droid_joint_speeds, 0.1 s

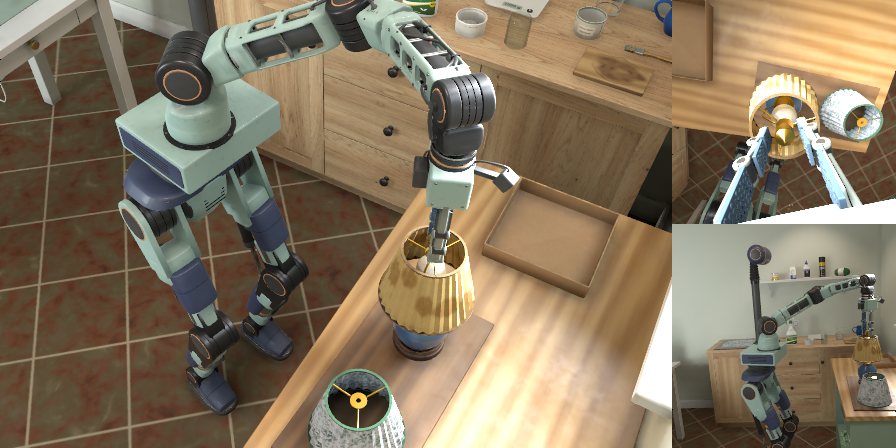R joints 144 -64 89 66 66 101 112, 617 1 311, 0 -1 -100, 58 -82 1, 42. Torso joints 407. Base. Camera 957 -636 1174, -43 49 -76, 75 66 0

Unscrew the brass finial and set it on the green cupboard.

[0.02, -0.13, -0.18, -0.04, 0.18, 0.13, 1.99, 0.70, 0.002, 0.000, 0.000, 0.00]
